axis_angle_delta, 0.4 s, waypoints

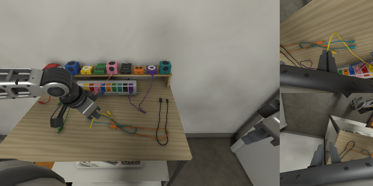R 392 -167 194, 11 14 -98, -78 63 0, 19. L 315 318 114, 29 -7 -95, 23 97 0, 2. Base. Head 25 42. Camera 116 35 504, 67 31 -67, 42 -91 0

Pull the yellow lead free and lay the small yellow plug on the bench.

right position: 0.0 0.0 0.0
left position: -2.6 -3.2 -5.8; rotation: 0.09 0.59 0.80 9.8; gripper: 0.0
base: 0.0 0.0 0.0
